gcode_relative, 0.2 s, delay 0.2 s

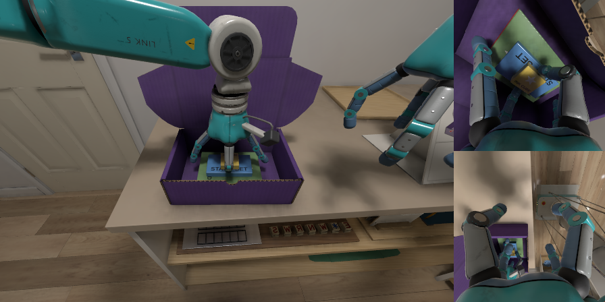R 333 -223 177, 0 1 -100, -71 71 1, 92, tips 0 -53 123, 53 0 123, 0 52 123, -53 0 123. L 420 -3 50, 1 1 -100, -100 0 -1, 41, tips 0 27 122, 81 0 120, 0 -27 122, -77 0 121. Base. Head 0 41. Camera 160 0 304, 75 0 -66, 0 -100 0

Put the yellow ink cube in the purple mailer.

T1 G91 G1 X0.0 Y0.0 Z0.0 A0.0 B0.0 C0.0 S92.7
T2 G91 G1 X-0.4 Y0.2 Z29.0 A0.0 B0.1 C0.5 S47.0
T2 M100 (thumb) 0.0 7.1 0.3
T2 M100 (index) -1.2 0.0 0.5
T2 M100 (middle) 0.0 -6.6 0.2
T2 M100 (ring) 3.8 0.0 2.5
